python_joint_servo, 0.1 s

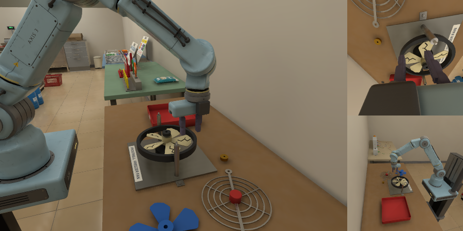R joints 12 35 -7 95 -10 59 49, 573 -156 157, 0 0 -100, -100 -6 -1, 37. Torso joints 522. Base. Camera 356 -621 429, 28 87 -41, 95 -31 -2
arm.servo_j([0.211, 0.604, -0.126, 1.662, -0.174, 1.026, 0.857])
arm.gripper.move(0.037)
torso.move(0.522)
base.move(0.000, 0.000, 0.000)

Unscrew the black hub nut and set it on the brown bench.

arm.servo_j([0.060, 0.539, -0.211, 1.813, -0.091, 0.933, 1.201])
